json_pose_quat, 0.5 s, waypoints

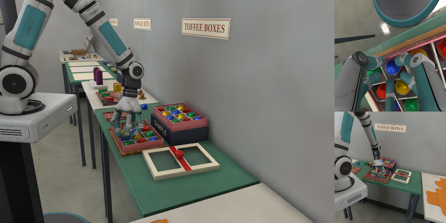R 405 97 46, -8 -29 -95, 78 57 -24, 40, tips 0 -28 147, 27 -9 148, 17 23 147, -17 23 147, -27 -9 147. Base. Camera 631 -782 473, -6 94 -34, 100 8 3
{"arm": {"position": [0.405, 0.097, 0.046], "rotation": [0.027, 0.437, 0.886, -0.151], "gripper": 0.040, "thumb": [0.000, -0.028, 0.147], "index": [0.027, -0.009, 0.148], "middle": [0.017, 0.023, 0.147], "ring": [-0.017, 0.023, 0.147], "little": [-0.027, -0.009, 0.147]}, "base": [0.000, 0.000, 0.000]}

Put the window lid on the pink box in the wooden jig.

{"arm": {"position": [0.405, 0.097, 0.051], "rotation": [0.014, 0.442, 0.886, -0.139], "gripper": 0.025, "thumb": [0.000, -0.020, 0.147], "index": [0.021, -0.007, 0.146], "middle": [0.011, 0.015, 0.147], "ring": [-0.011, 0.015, 0.147], "little": [-0.019, -0.007, 0.147]}}
